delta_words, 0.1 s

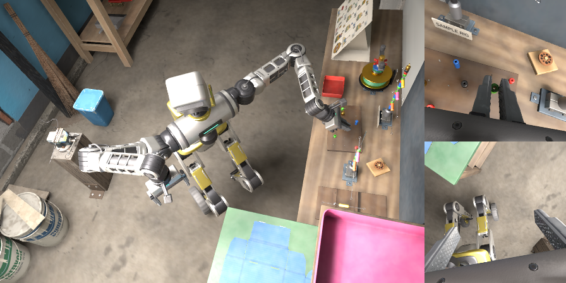R -339 1034 452, 0 100 0, -83 0 -56, 110. L 361 1269 802, 71 70 -9, -13 0 -99, 12. Base. Camera 1388, -16 84 52, 98 19 0

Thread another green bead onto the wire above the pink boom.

R right 0 L left 4 up 45 near 28 cw 2 close 3 B500500500
